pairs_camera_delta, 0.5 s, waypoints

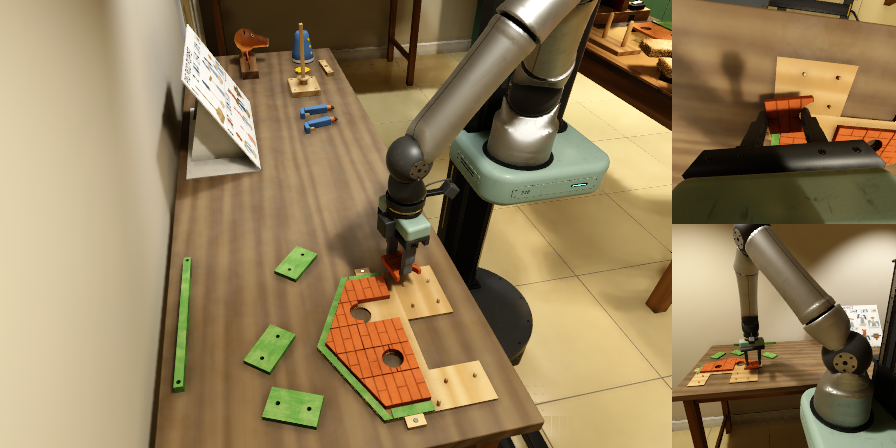R 122 66 917, 1 77 64, 39 58 -71, 47. Base. Camera 690, 0 -77 -63

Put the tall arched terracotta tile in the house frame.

position x=-14 y=+23 z=-29 rotation rx=+0.1 ry=+32.1 rz=+26.9 grip=-10
